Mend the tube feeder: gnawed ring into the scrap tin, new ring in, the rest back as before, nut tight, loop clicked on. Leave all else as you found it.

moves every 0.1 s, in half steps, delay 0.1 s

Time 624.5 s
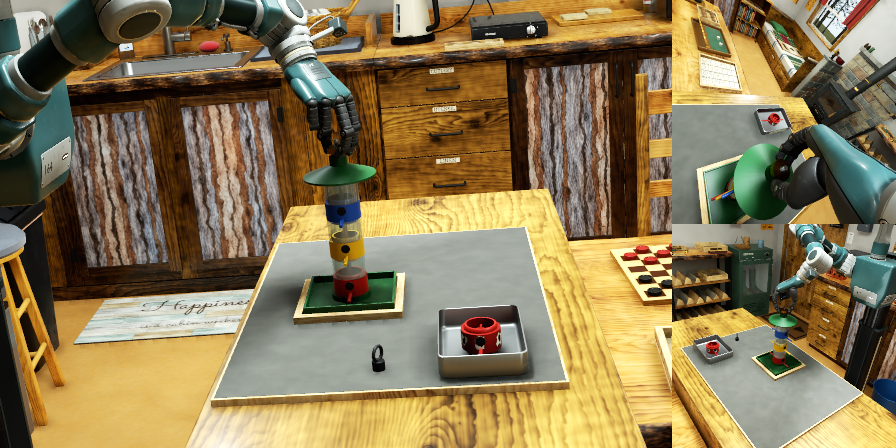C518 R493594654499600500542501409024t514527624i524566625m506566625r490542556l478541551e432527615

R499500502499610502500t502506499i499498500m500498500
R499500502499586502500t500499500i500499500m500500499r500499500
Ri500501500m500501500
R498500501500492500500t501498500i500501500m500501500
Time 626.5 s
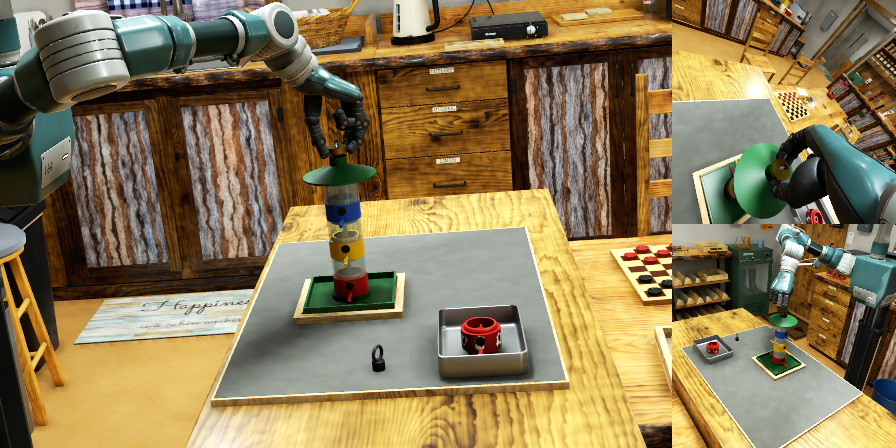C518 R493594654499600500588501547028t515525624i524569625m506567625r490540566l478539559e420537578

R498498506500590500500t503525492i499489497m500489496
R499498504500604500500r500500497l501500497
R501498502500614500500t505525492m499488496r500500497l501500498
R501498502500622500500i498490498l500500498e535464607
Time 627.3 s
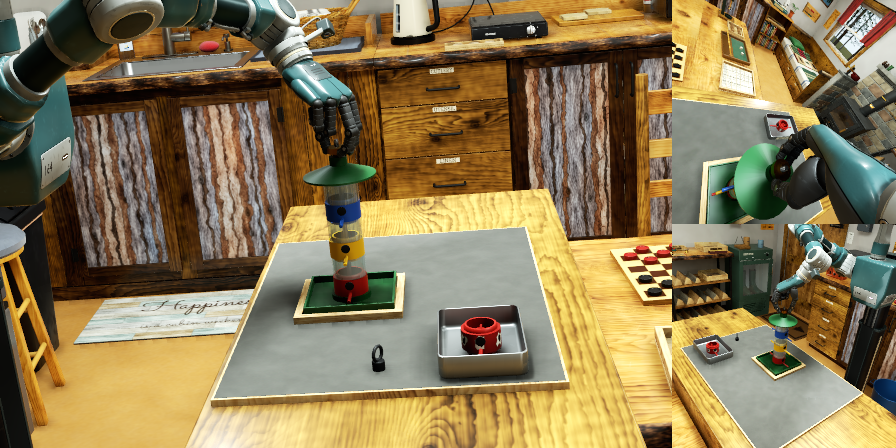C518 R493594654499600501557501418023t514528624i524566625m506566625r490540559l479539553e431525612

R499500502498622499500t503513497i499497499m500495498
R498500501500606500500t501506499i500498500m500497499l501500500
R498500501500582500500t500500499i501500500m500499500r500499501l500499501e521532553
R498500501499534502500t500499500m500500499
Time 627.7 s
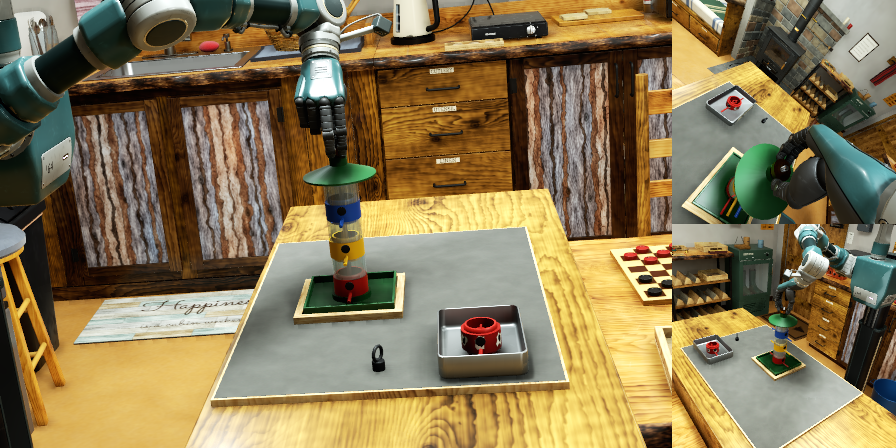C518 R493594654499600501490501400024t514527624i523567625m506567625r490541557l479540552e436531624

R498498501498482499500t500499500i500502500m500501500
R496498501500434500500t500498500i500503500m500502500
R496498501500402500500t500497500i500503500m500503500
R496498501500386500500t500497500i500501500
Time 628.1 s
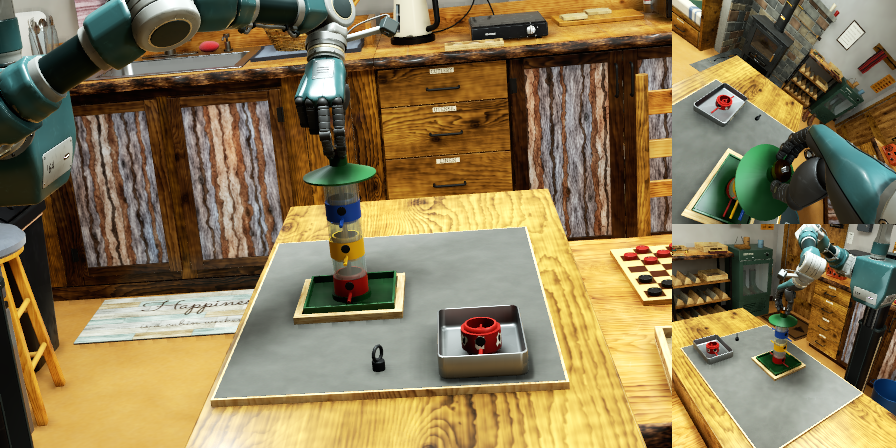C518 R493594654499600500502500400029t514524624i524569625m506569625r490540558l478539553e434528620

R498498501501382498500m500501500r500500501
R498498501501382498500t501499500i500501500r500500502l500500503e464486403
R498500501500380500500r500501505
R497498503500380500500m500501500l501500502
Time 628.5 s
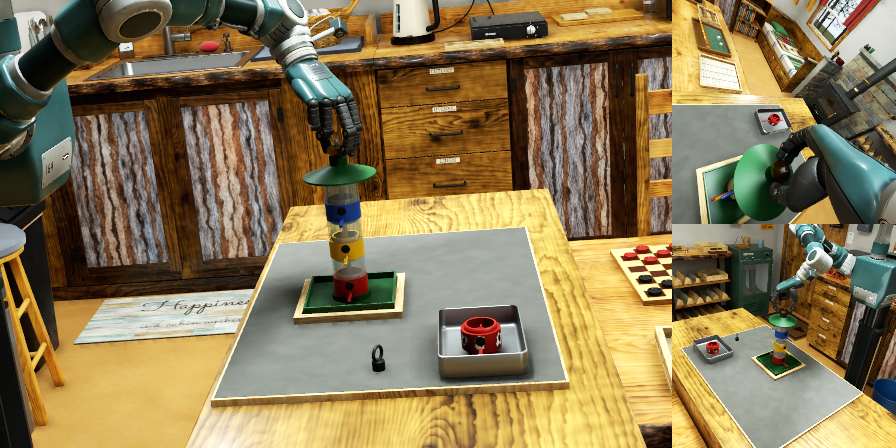C518 R493594654499600500575500434033t514522624i524570625m506571625r490540560l478539555e427524601

R498500501502382501500i500501500r500501503l501500502
R499500502502388501500r500500502e469542407
R499500502500394500500r500500502l500500502
R499500504501406498500t500504500i500496500m500496500r500500502l500500503
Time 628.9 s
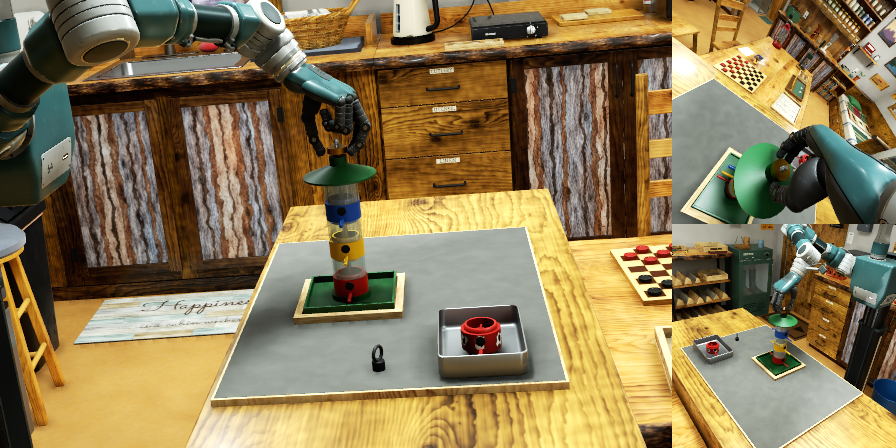C518 R493594654499600499600501509034t515522624i524571625m506572625r490540564l479539557e421532583

R499500502502422499500t500505500
R500500500502452501500i500496500m500496500
R500500500500500500500t501504500
R497500503500544500500t501513497i499495499m500495498r500500498l500500498
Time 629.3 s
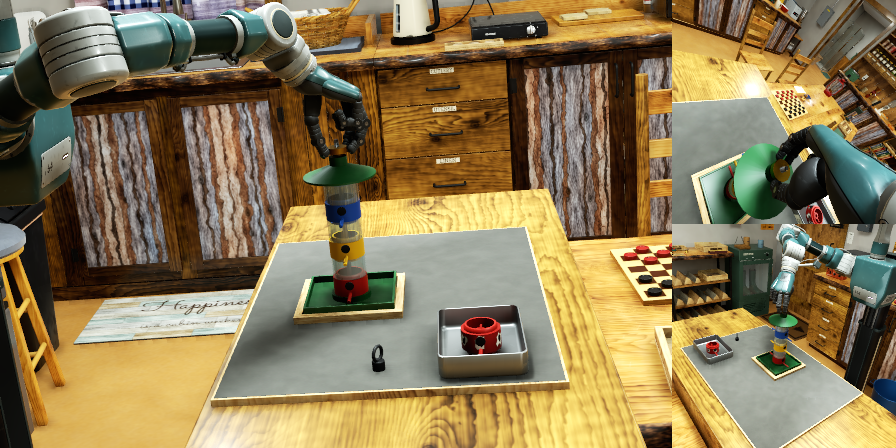C518 R493594654499600500585501552027t515526624i524567625m506568625r490541566l479539560e420538578

R496500505500576500500t502521494i498491498m500492497r500500497l501500497e504450540
R499500504499594502500i498490497m500491497
R499498504499606502500t504521493i498489497m500490497r500500497l501501497
R499498502498616499500r500500497
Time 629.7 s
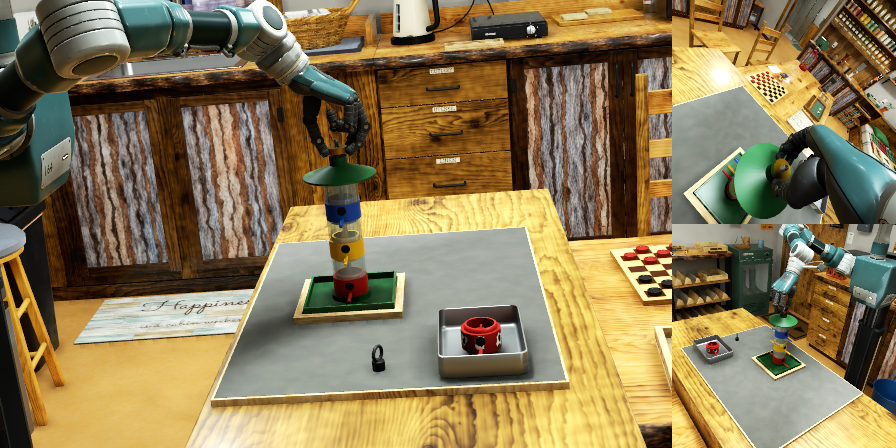C518 R493594654498600500600502501023t514528624i524567625m506567625r490541563l479539557e422528588

R499500502498620499500t504520494i498490497m500491497l500500498e537466608
R499500502498622499500t504518494i498491497m500493497r499500497l500500498
R499500502498622499500t503516495i499492498l500500498
R499500502498622501500t504515496i499493498m500495498r500501497l500501498
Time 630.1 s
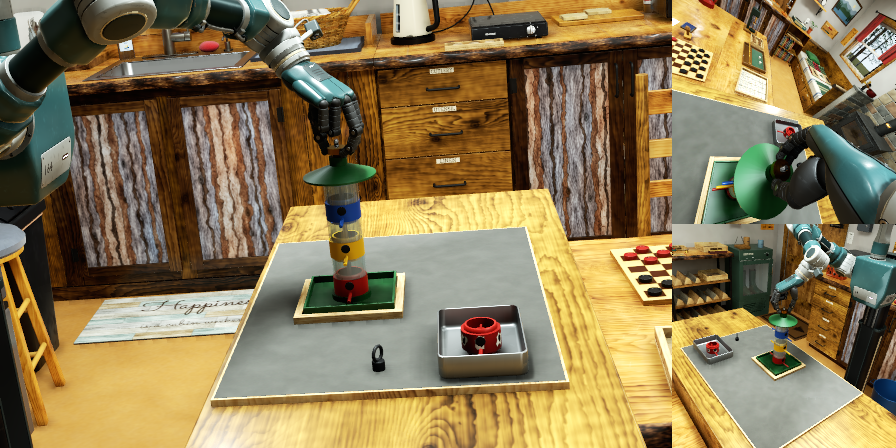C518 R493594654499600501569501428023t514528624i524566625m506566625r490540560l479540554e429524609

R499500502499620502500l500501498
R499500502499618502500t503513497i499495499
R498498501499600502500t501505499i500498500m500498500r500499500l500499500e527538569
R498498501499576502500t500499500i500501500m500501500r499499501l500499501
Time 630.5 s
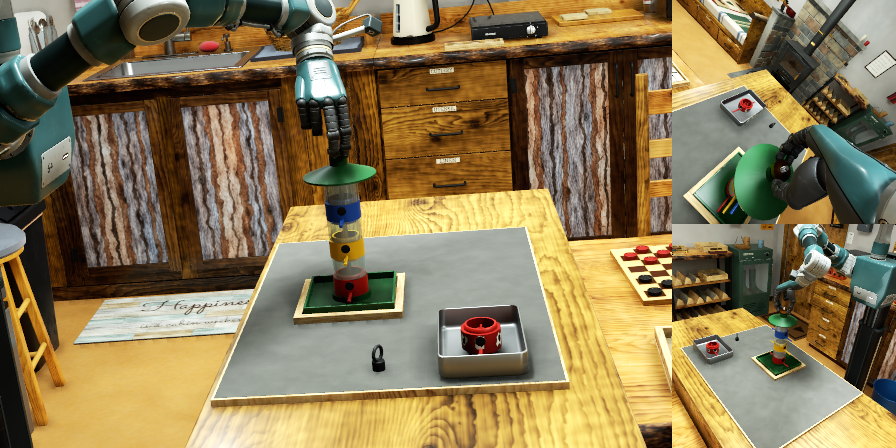C518 R493594654499600501495501400024t513527624i524566625m506567625r490541557l479541552e436530625

R498500501500544500500i500501500
Rt501498500i500502500m500501500
Rt501498500i500502500m500502500
Rt501498500i500502500
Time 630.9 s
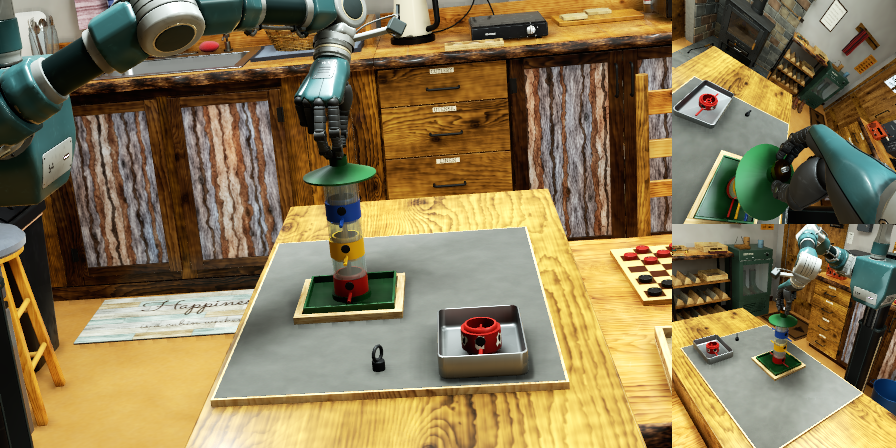C518 R493594654499600501469500405028t513525624i524568625m506568625r490540558l478540553e437533628

hold
R497498503500490500500t501498500i500501500r500500502l501500502
R498498501498468499500m500501500l500500503
R498498501498438499500i499501500r500501504l500499503
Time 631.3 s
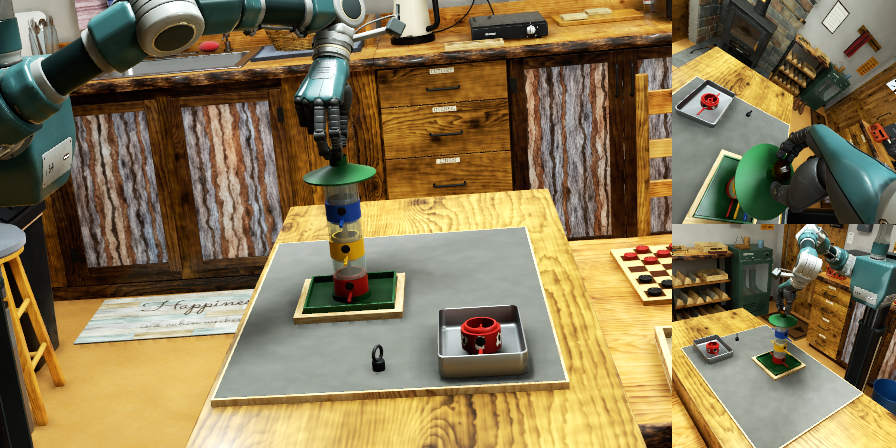C518 R493594654499600500477500403032t514523624i524570625m506570625r490540560l478540554e436531627

R496498501500408500500r500500504l500500502
R496498501500390500500t501500500r500500504l501500502
R498498501500382500500r500499503e467468416
R498498501500382500500r500500502l500500502
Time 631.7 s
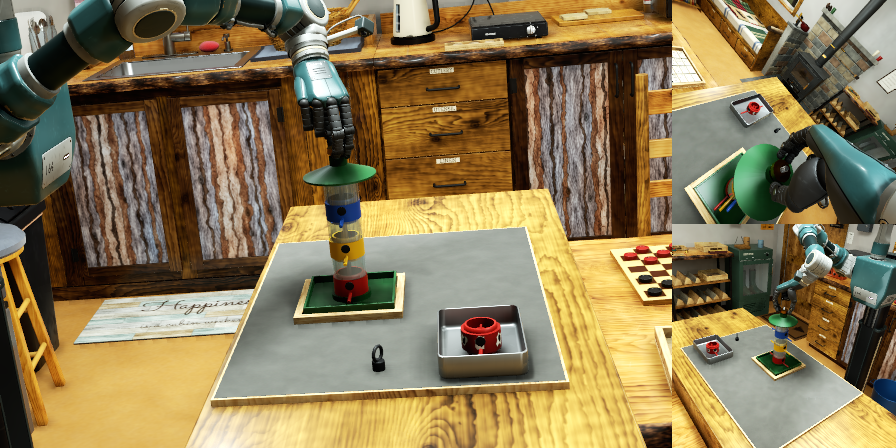C518 R493594654499600500546500411033t515522624i523571625m506571625r490540565l479540557e431524613

R498500501500382500500l500500502
R498500501502382499500
R497500503502382501500e463528392
R498500501500384500500l501499501
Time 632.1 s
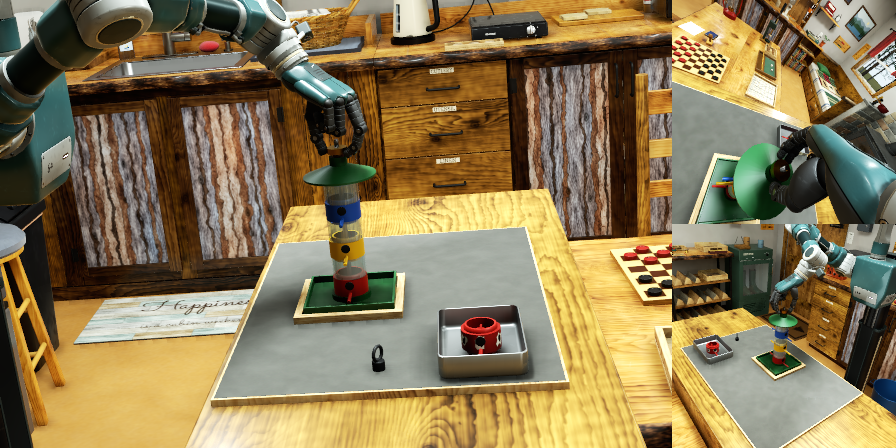C518 R493594654499600500597501474033t515522624i523571625m506571625r490540566l478540559e423526592

R499500504500392500500
R499500502502402499500t500502500i500498500m500498500
R502500501502416499500t500504500i500496500m500496500
R500500500502438501500i500496500m500496500
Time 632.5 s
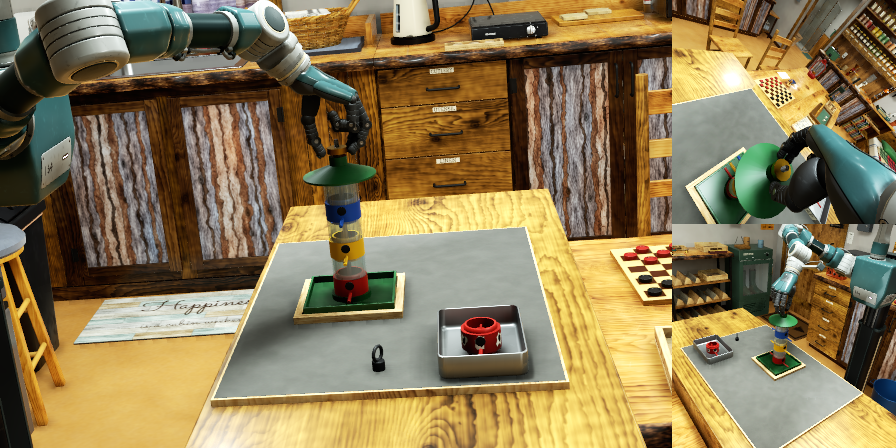C518 R493594654500600499591500542030t515524624i523569625m506569625r490540566l479539560e419536579

R499500502502486501500t500504500i500497500m500497500e500508494
R497500503500532500500t500505499m500498499l500500499
R496498505500570500500t501515496i499493498m500494498r500500497l500500498
R496498505499590502500t503523492i499489496m500491496l501500497
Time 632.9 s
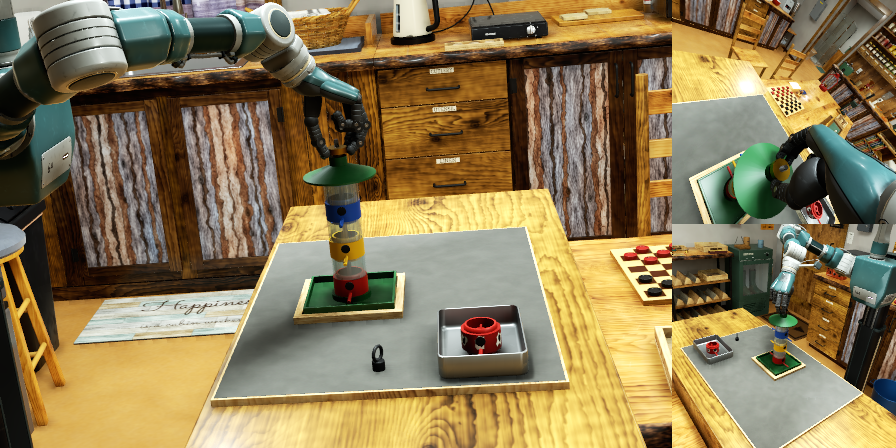C518 R493594654499600500595501531024t514527624i523567625m506566625r490540565l479539559e419533580

R499498504500604500500t504522493m499490496r500500497e519448574
R499498504498612499500t505523493i499487497m499489496r500500497l501501497
R499498504498618499500i498488497
R501498502498622499500r500500497l500500498e540478612
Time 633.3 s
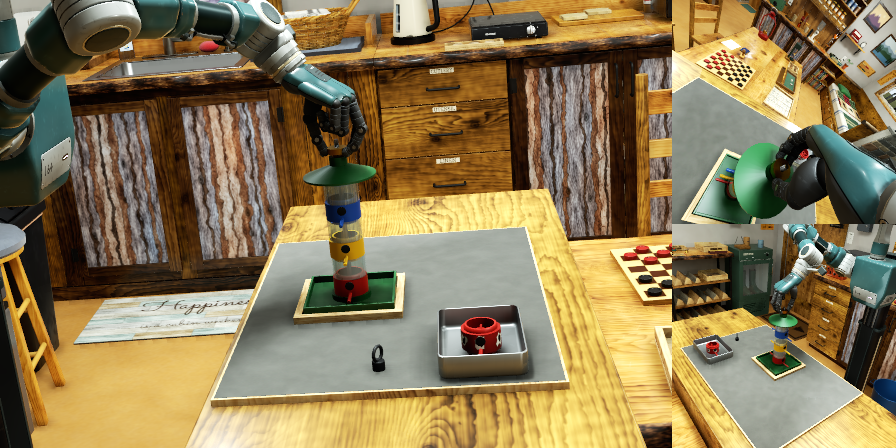C518 R492594654499600500591501459022t513529624i524566625m506565624r490540561l479540555e424524597

R501498502498622499500t505520494i498489497m500491497r500501497l500500498e547508602
R501498502498622499500t505516495i499492498m500494498l500500498
R500500500499622502500t505513497i499494499m500496499r500501497l500501498
R500500500499622502500t505509498i499495499m500497499e533532592
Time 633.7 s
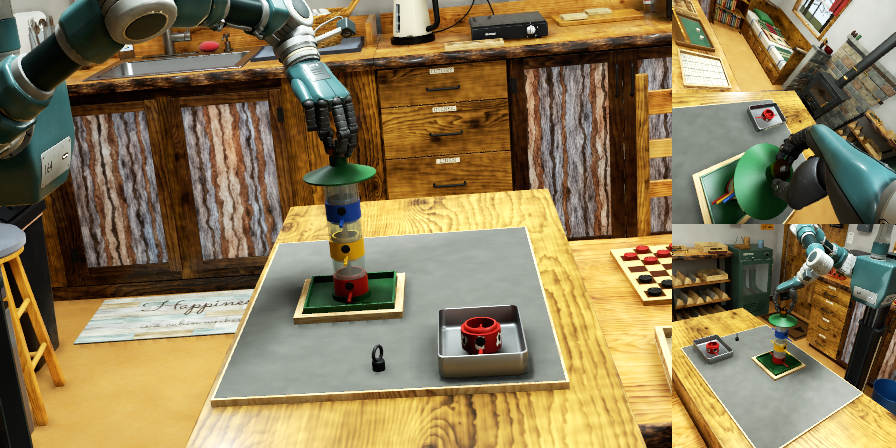C518 R493594654499600500530500405023t514527624i524566625m506565624r490541558l479540553e433527616

R499500502499606502500t502505499i500498499m500499499r500500499
R499498502500584500500t499501500i500500499m500500499r500500501l500499501
R498500501500538500500t500499500i500501500m500501500
R498500501500488500500t501499500i500501500m500501500r500500501
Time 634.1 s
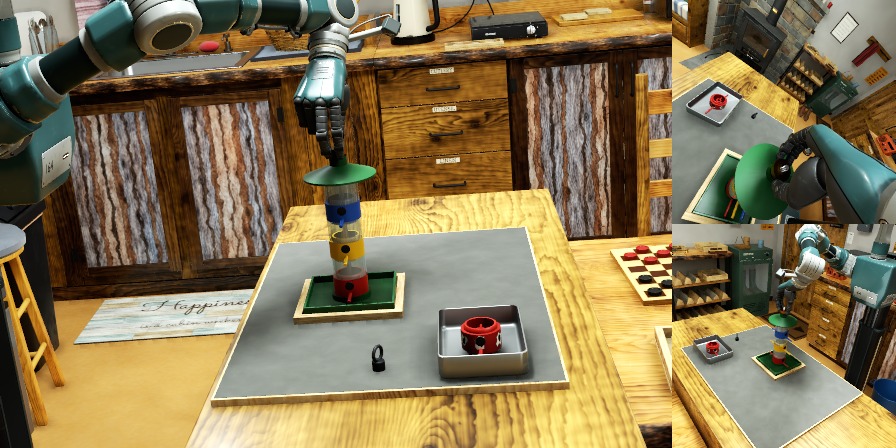C518 R493594654500600500475500403026t512526624i524567625m506567624r490541558l478539553e437532626

R496498501500440500500t501498500i500502500m500501500
R496498501500406500500t501497500i500503500m500503500
R498498501500386500500i500503500m500503500
R498498501500380500500e465472416
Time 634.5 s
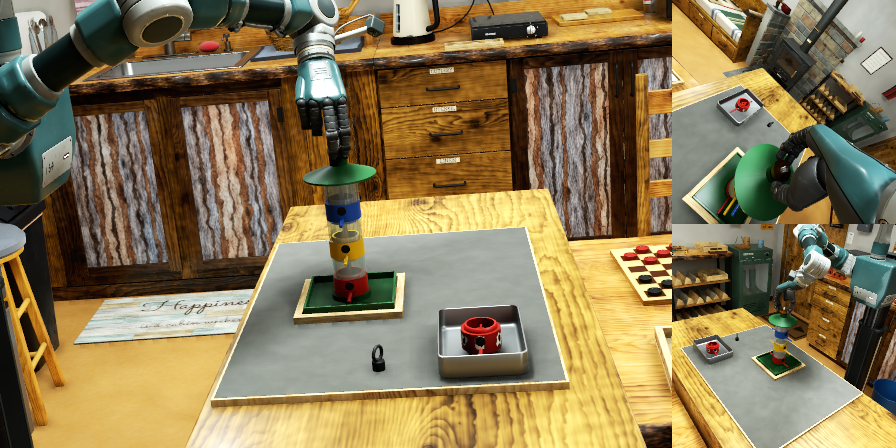C518 R493594654499600500531500405032t513523624i524570625m506570625r490541558l478539553e433526616

R498498501500382500500r500500503l500500503
R498498501500382500500t501499500r500500504l501500503
R497500503500382500500l501499503
R498500501500382500500r500500502l501499502e465532393
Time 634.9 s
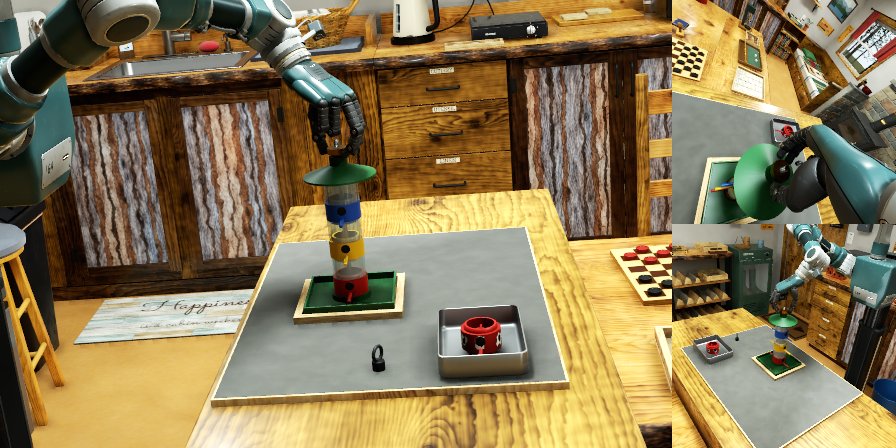C518 R493594654499600499591501459033t514522624i524571625m506571625r490541562l479539556e425526596

R498500501502386501500r500500502l500500502
R498500501502394501500m501501500r500500502
R499500502502404499500t501504500i500497500m501497500r500500503l500501502
R501500502502420499500t501505500i500496500
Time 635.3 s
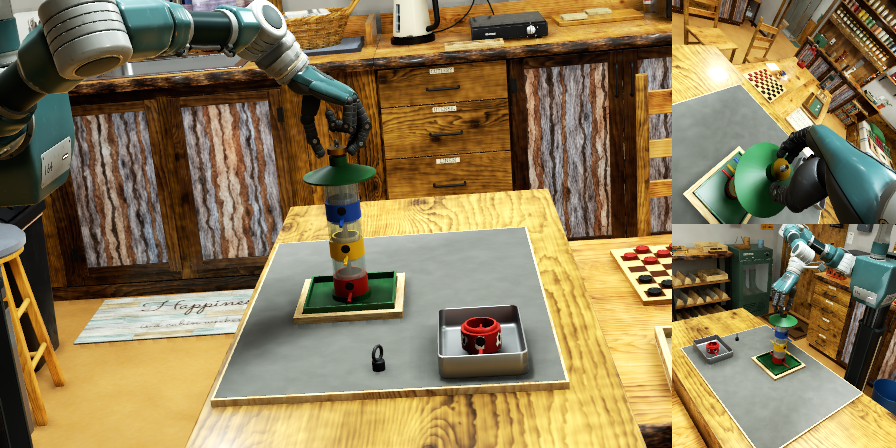C518 R492594654499600499595501532033t515523624i524570625m506570625r490541564l478539558e420535580

R500500500502446501500i500496500m500496500e496532476
R499500502500494500500i499500500m499500500
R499500504500540500500t500510498i499497499m500497499r500500498l500500499
R496500505500576500500t501519494i499492497m500493497r500500497l501500497
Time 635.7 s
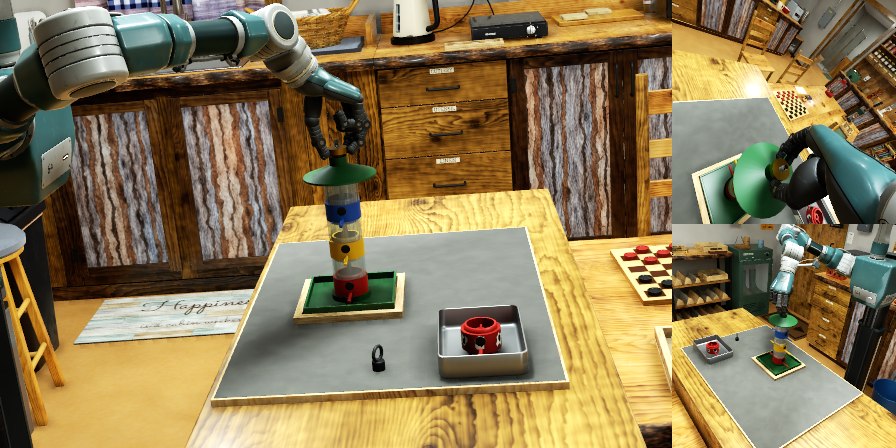C518 R493594654499600500591501542027t514526624i523568625m506567624r490541565l479539559e419536579

R497500503500594500500t503524492i499489497m500491497
R499498504498606499500r500500497l501501497
R501498504498614499500t505523493i498488497m499490497r500500497e532454596
R501498504498620499500l500500498
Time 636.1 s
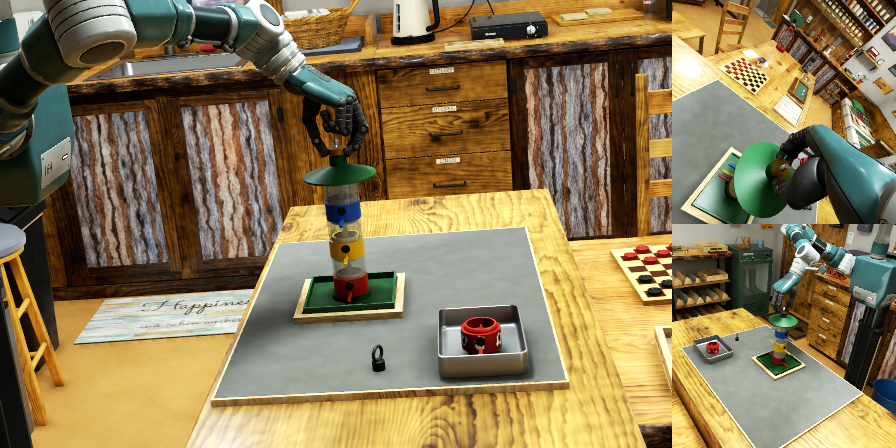C518 R492594654499600500597501474023t513528624i523566625m506566624r490541561l479540555e423527592

R501498504498622499500r500500497l500500498
R501500502500622500500t505521493i499490497m500492497l500500498
R501500502500622500500t505519494i499491498m500493498r500501497l500501498e538510606
R501498502498622501500t505518495i499492498m500494498l500501498
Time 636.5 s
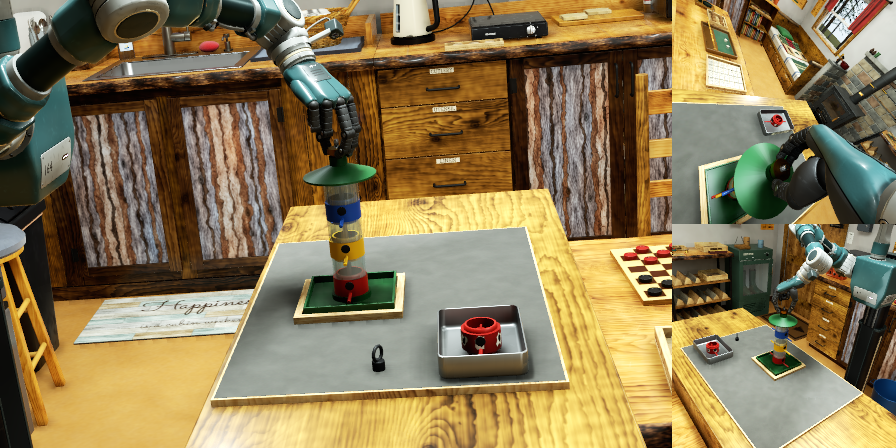C518 R493594654499600501546501411023t513527624i523566625m505565624r491541558l479540553e431525613

R499500502498622501500t504515496i499493498m500495498
R500500500498604499500t502506499i500497499m500498499r500499500l500499500
R500500500500578500500t500499500i500500499m500499500r500499501l500499501
R498500499500528500500t500499500i500501500m500501500
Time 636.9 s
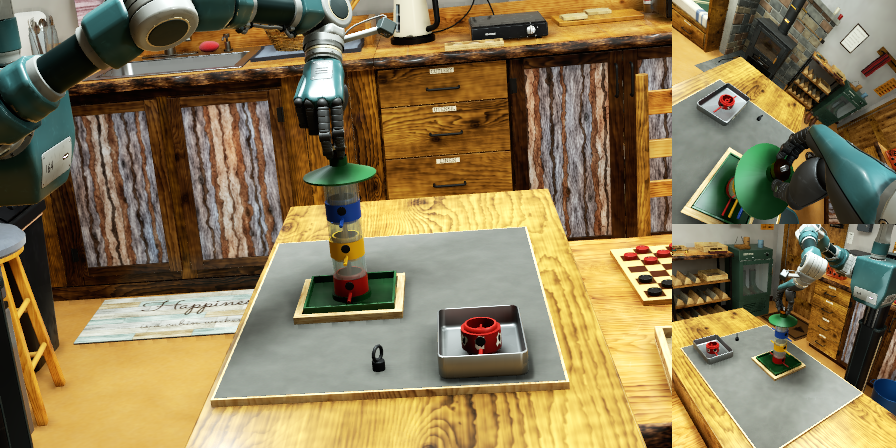C518 R493594654499600500483500401025t513527624i523567625m505566625r491541557l478540552e436530625

R498500501500478500500t501499500i500502500m500501500
R496498501500432500500t501499500i500503501m500502500
R496498501500402500500t500498499
R496496501500386500500i500501500m500502500e467462425
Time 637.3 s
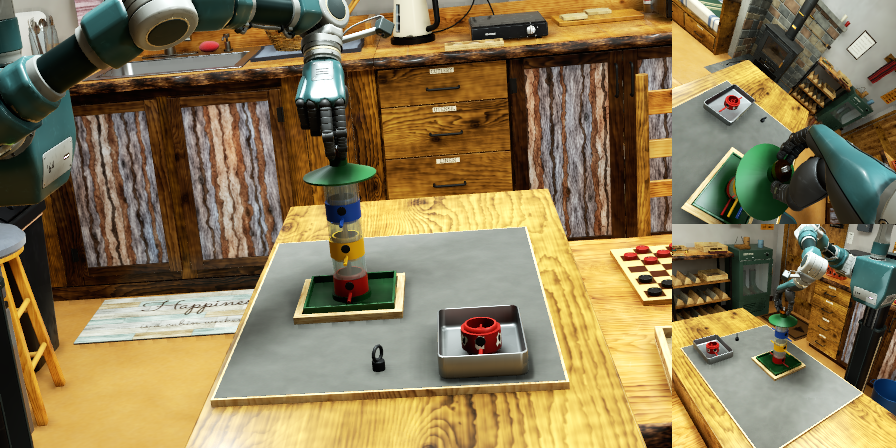C518 R493594654499600500514500401030t513524624i523570625m505569625r491540558l478540553e434528620

R498498501500380500500t500498500r500500502l500500502
R498498501500380500500t501499501r500499503
R498500501501382498500i500501500m501501500r499501504
R497498503501382498500r499500504l500500502e463516392
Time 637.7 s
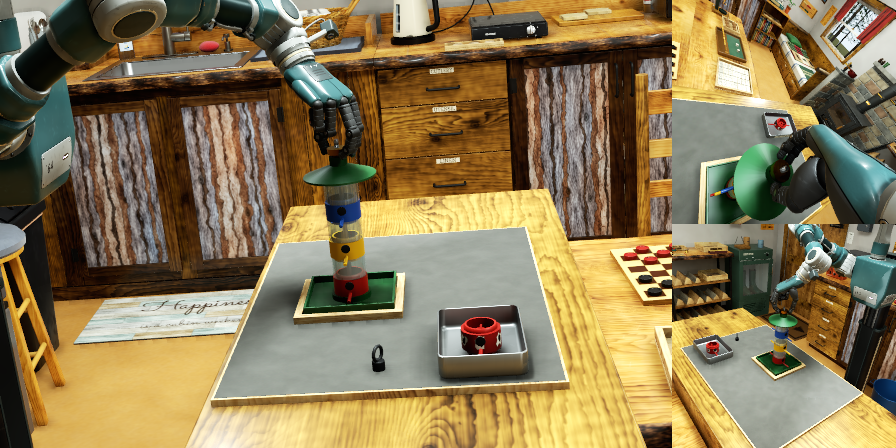C518 R493594654499600500583501444032t514522624i523570625m506570625r490540561l478540555e426524601

R497500503500382500500t501500500
R497500503500388500500m500501500r500500502l500500502
R499502502502396501500r500500502
R500500500502406501500t501505500i501497500m500496500r500500502l501499503
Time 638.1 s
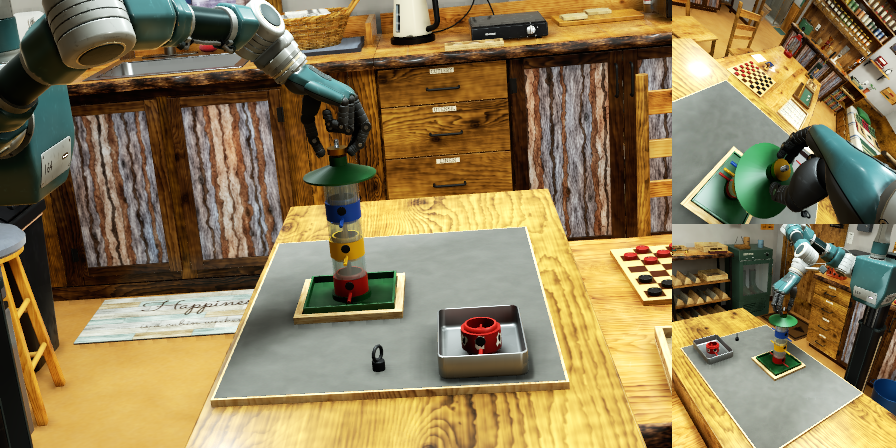C518 R492594654499600499598501519033t515522624i523570625m506571625r490540564l478540557e421532582

R500500500502422501500
R500500500502446499500i500497500m500496500e498536477
R499500502502472499500t500503499i499500500m500499500
Rt500513496i499495499m500496498r500501498l500500499
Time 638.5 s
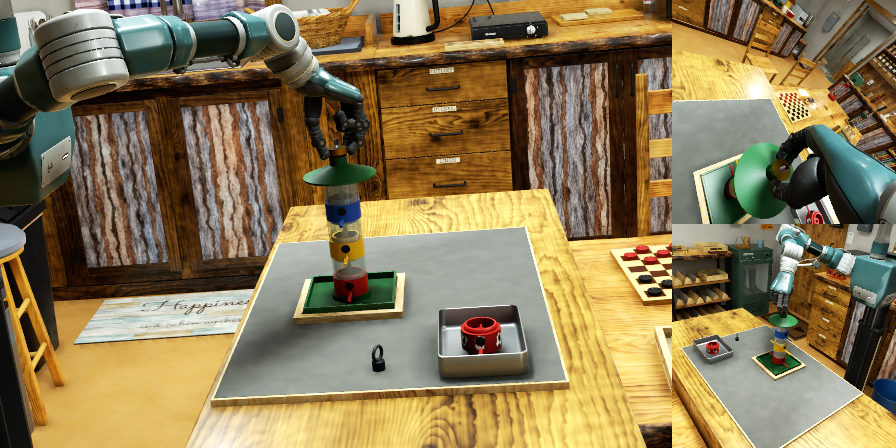C518 R493594654500600500582500557027t516526624i524568625m506567625r490540566l479539559e419539577

Rt501522493i499491498m500492497r500500497l501500497
Rt501524492i499490497m499490496r500500497
R499498502500504500500t501524492i499490497m499489496r500500497l501501497
R501498502498522501500r500500497
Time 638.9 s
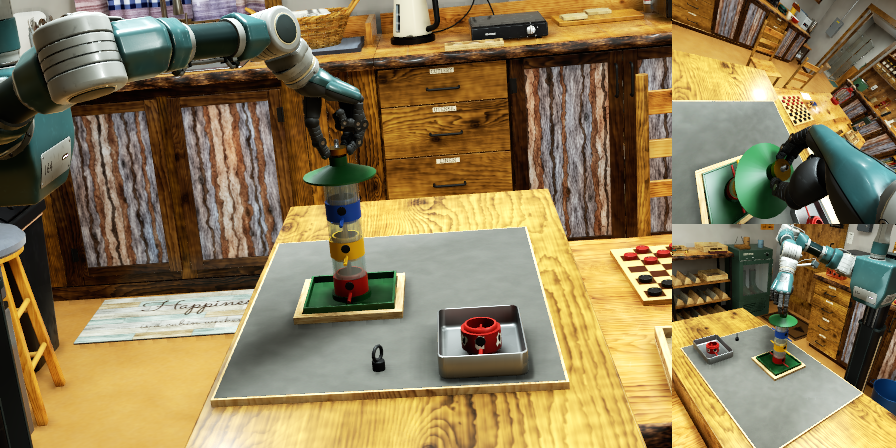C518 R493594654500600501582500557023t516528624i523566625m506566624r490540563l479539556e419539576

R501498502498546501500r500500497l500500498
R501498502498572501500t500524492r500500497l500500498
R499498502500590500500m500490497l500500498
R499498502498604499500t501522493i499492498m500491497r500501497l500501498e518444571
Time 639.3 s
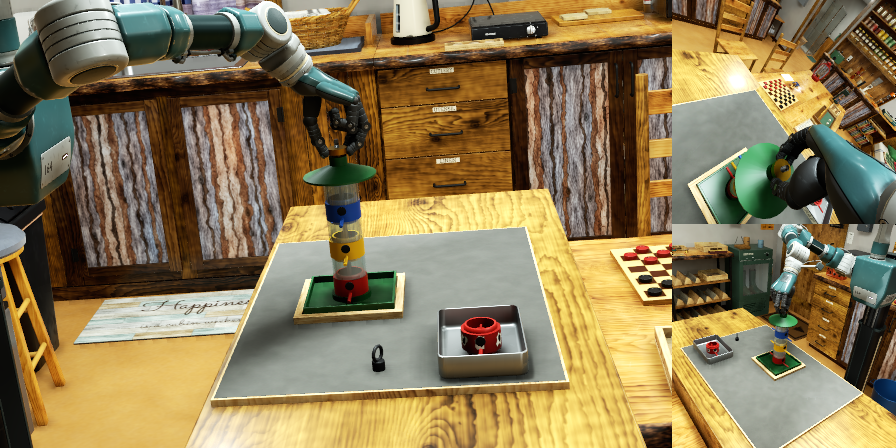C518 R493594654498600500599502517022t515528624i524565624m506566625r490540559l479540553e420532583

R500500500498612499500t501520494i499493498m500491497l500501498
R502500501498618499500t501518495i499494499m500492497
R500500500498620499500t501516496i499495499m500493498r500501499l500501499e536476609
R500500500498622501500t502515496i499496499m500494498
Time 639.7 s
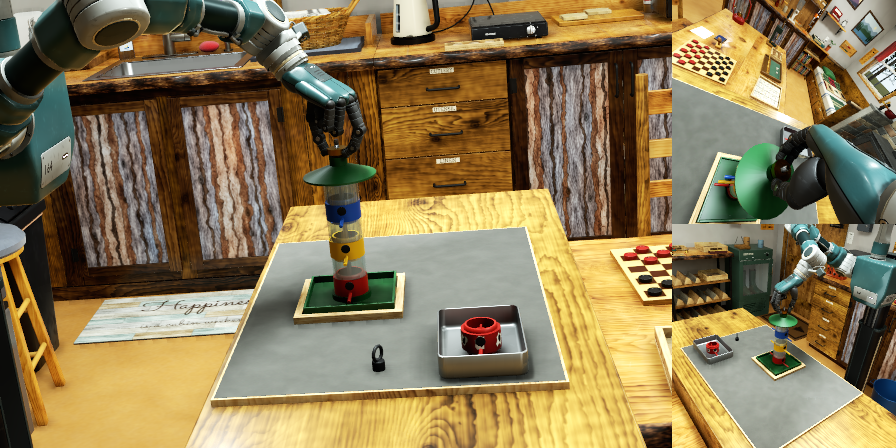C518 R493594654499600501581501442023t514527624i524565625m506566625r490541557l478541551e427524602

R498500499498622501500t502514496i499497499m500495498r500501499
R498500499499620502500t502512497i499498499r499501499
R498500499500620500500t502511498m500496499
R496500499500608500500t501506499i500499500m500498500
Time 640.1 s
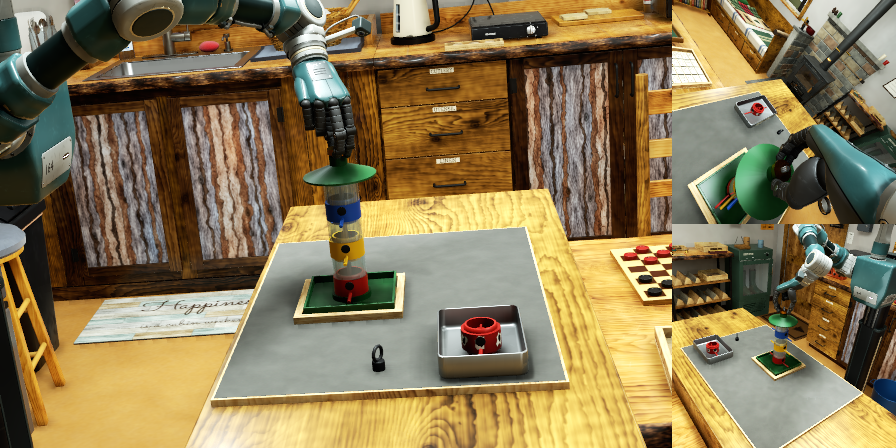C518 R493594654499600501511501401024t514527624i523565624m506567625r490542556l478542551e434527621

R496500501499586502500t500501500m500499500r501500500
Rt500499500i500501500m500501500e512520532
R496500501499492502500t500499500i500501500
R496500501500442500500t500498500i500503500m500502500
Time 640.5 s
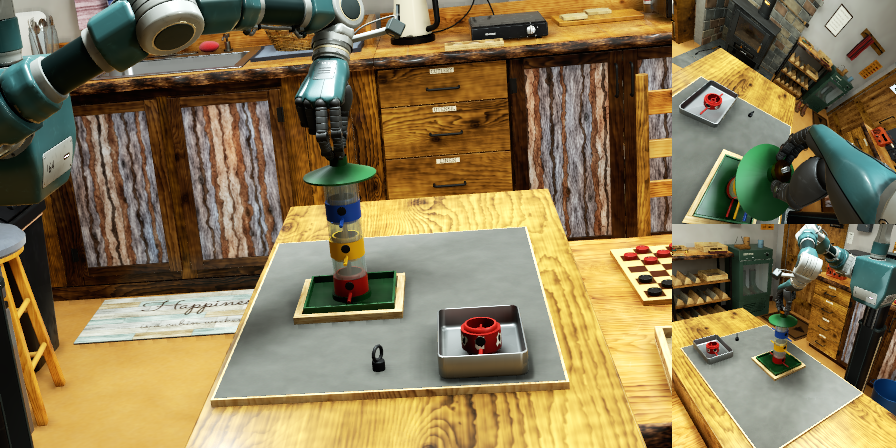C518 R493594654499600501478500403027t514525625i524567625m506568625r491542556l478542551e436531627

R496498501500406500500t500497500i500503500m500503500
R498498501501388498500i500502500m500502500
R498498501501382498500t500498499r500499502l500499501
R498498501500380500500t501499500i500501501m500501500r499499502e464482405
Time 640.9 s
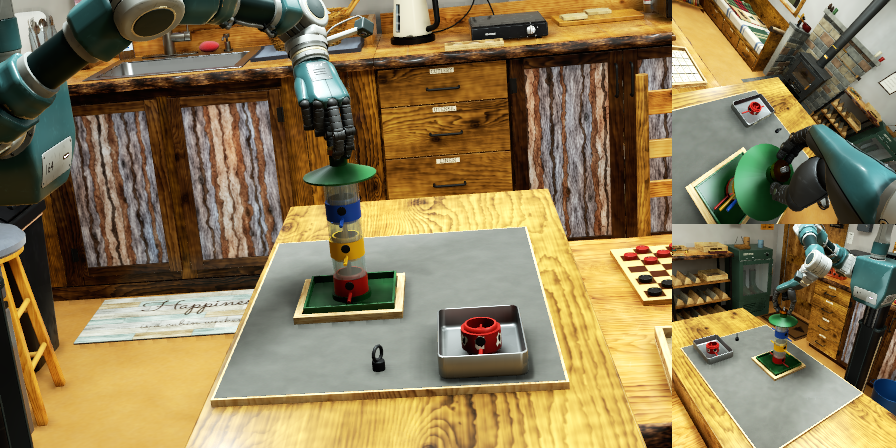C518 R493594654499600500547501412032t514522624i524569625m506570625r491542557l478541551e431524613

R498498501500380500500r499499506l501498505
R497498503500382500500t501500500i500501500r500499504l501499504
R497500503502382501500i500501500
R499500502502386501500r500500502l500499503e469542402
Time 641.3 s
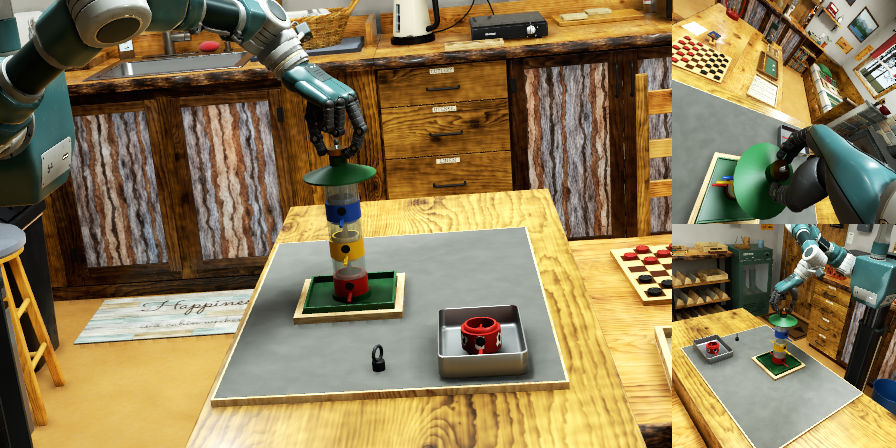C518 R493594654498600499597502476034t515522624i524570625m506571625r490540562l479540556e423526592

R500500500502392499500
R499498502502402499500t500503500i500496500m500497500r500500504l500500503
R499500502502418499500t500504500i500495500m500495500
R501500502500444500500t500504500r500500502
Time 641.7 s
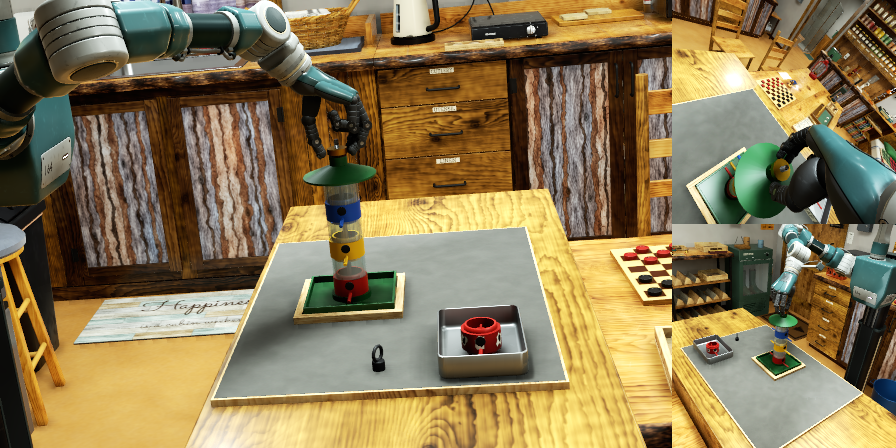C518 R493594654499600500590501543029t515524624i524568626m506569625r490540565l478539559e419536579

R499500502500490500500t501500500i500499500m499500500
R497500503500536500500t501507499i499496499m500498499r500500499e500472516
R497500503500572500500t501515496i499493498m500494498r500500497l501500497
R497500503500590500500t500510497i499495498m500496498
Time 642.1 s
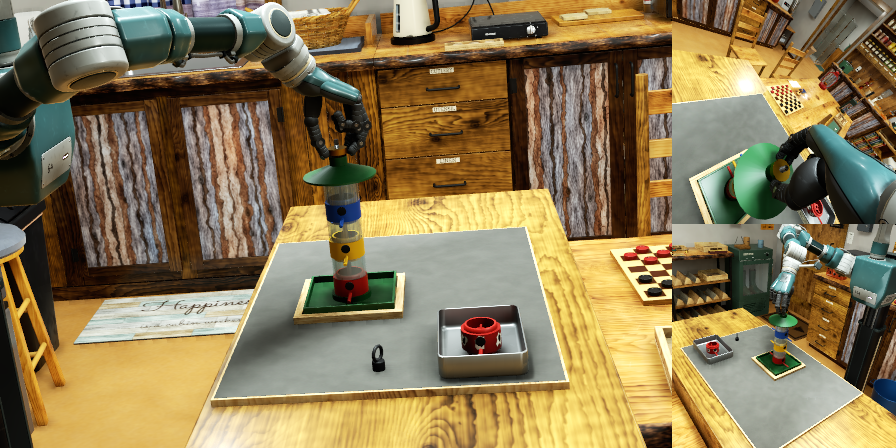C518 R493594654499600500596501529025t515527624i524567625m506567625r490540565l479539558e420532581

R499500502500604500500t501510497i499494498m500495498r500500497
R499500502500614500500t502512497i499493498m500494498r500500497l500500498e528454595
R499498502498620499500t502515496i499492498m500493498l500500498
R499498502498620499500t503517496i499492498r500500497l500501498
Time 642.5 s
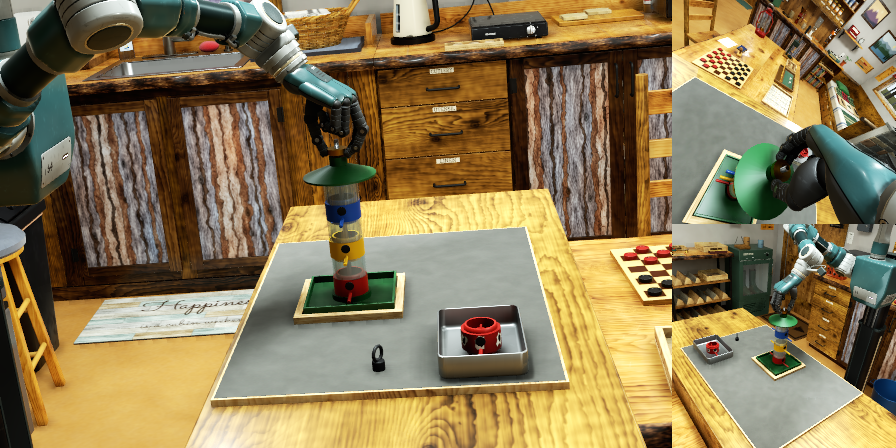C518 R493594654499600500590501456024t514527624i524566625m506566625r490540561l479539555e425523598

R499498502499620502500t503520495i498491498m499491497r500500497l501501498e546514598
R498500501499620502500t504522493i498490497m499490496l500501498
R498500499499622502500r500501498l500501498
R498500501500620500500t505518495i499491498m500492497e535534591
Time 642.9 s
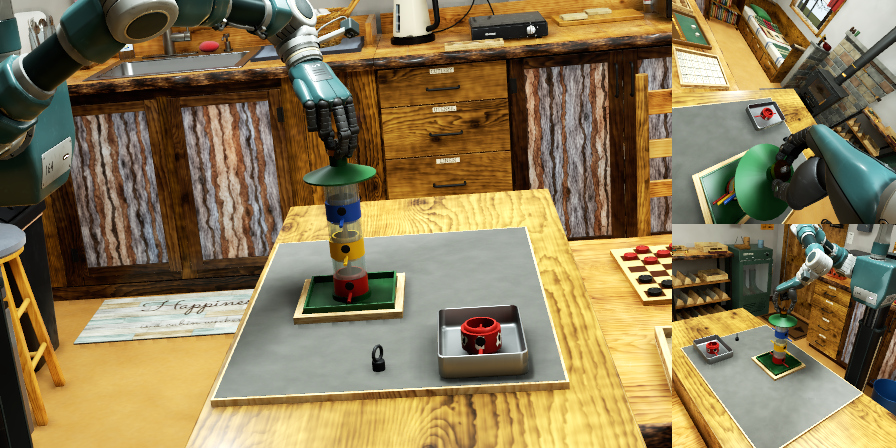C518 R493594654499600500538501407023t513528624i524565625m506566624r491540558l479541553e431525612

R498500501500604500500t503508498i499496499m500497499
R496500501500580500500t501500500i499500500m500501500r500499501l500499501
R498500501499532502500t502498500i499501500m500501500
R499500502500482500500t502498500i500502500m500502500
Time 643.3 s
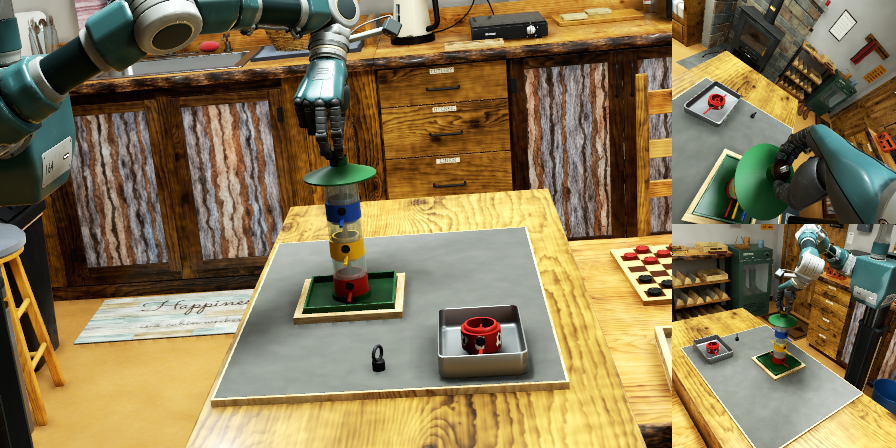C518 R493594654499600500474500403026t511526624i524566625m506567624r491540558l478540553e437532627

R498500501500434500500t502498500i500502500m500503500
R496498501502402501500t501498500i500503500m500503500
R496498501502386501500
R498498501500382500500t501498500i500502500r500500502l501500502e465472414
